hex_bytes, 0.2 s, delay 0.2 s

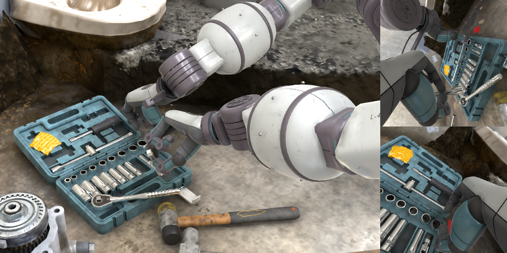R -94 792 1076, -1 100 1, -68 -1 73, 16, tips 24 33 133, 25 84 135, 9 54 93. L -61 698 848, -66 73 -18, 41 16 -90, 0, tips 24 -45 133, 28 -68 136, 9 -56 79. Camera 856, 2 58 81, 100 -3 0

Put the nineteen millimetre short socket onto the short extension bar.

8037FC87F800800800DCE8008008008008008008008008007117539A48477238EBFFF8007EE7F48098197F5800800800
